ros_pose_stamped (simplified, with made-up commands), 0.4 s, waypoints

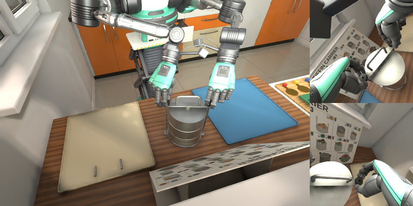R 591 -155 205, 2 0 -100, 64 -77 1, 22, tips 15 26 125, 24 64 126, 7 64 126, -10 40 66, -22 40 59. L 655 -7 206, 1 -1 -100, -75 66 -1, 23, tips 15 -27 125, 24 -64 126, 6 -64 126, -10 -40 66, -21 -39 60. Base. Camera 987 -325 624, -68 22 -70, 35 94 -5
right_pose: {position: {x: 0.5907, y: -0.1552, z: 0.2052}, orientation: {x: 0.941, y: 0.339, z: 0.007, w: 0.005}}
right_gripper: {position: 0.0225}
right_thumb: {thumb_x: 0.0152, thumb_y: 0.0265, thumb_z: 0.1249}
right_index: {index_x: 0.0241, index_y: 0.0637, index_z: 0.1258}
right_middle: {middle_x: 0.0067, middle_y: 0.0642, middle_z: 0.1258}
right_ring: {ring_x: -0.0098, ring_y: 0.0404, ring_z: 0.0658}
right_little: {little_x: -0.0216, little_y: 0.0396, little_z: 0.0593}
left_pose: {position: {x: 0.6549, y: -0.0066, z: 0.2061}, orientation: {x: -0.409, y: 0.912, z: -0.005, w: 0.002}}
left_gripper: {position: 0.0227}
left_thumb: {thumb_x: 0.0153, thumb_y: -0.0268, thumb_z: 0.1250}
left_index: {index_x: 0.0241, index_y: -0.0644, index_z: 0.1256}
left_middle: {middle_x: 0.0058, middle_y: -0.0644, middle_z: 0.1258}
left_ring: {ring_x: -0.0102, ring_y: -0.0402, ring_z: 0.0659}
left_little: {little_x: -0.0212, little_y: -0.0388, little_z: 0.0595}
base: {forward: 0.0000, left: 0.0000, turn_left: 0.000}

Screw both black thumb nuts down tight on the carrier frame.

right_gripper: {position: 0.0043}
right_thumb: {thumb_x: 0.0172, thumb_y: 0.0491, thumb_z: 0.1180}
right_index: {index_x: 0.0224, index_y: 0.0552, index_z: 0.1226}
right_middle: {middle_x: 0.0058, middle_y: 0.0558, middle_z: 0.1217}
right_ring: {ring_x: -0.0098, ring_y: 0.0404, ring_z: 0.0613}
right_little: {little_x: -0.0204, little_y: 0.0396, little_z: 0.0560}
left_pose: {position: {x: 0.6547, y: -0.0062, z: 0.2055}, orientation: {x: -0.251, y: 0.968, z: -0.002, w: 0.001}}
left_gripper: {position: 0.0041}
left_thumb: {thumb_x: 0.0170, thumb_y: -0.0479, thumb_z: 0.1181}
left_index: {index_x: 0.0230, index_y: -0.0565, index_z: 0.1225}
left_middle: {middle_x: 0.0058, middle_y: -0.0544, middle_z: 0.1215}
left_ring: {ring_x: -0.0102, ring_y: -0.0401, ring_z: 0.0616}
left_little: {little_x: -0.0203, little_y: -0.0393, little_z: 0.0556}
base: {forward: 0.0002, left: -0.0001, turn_left: 0.000}
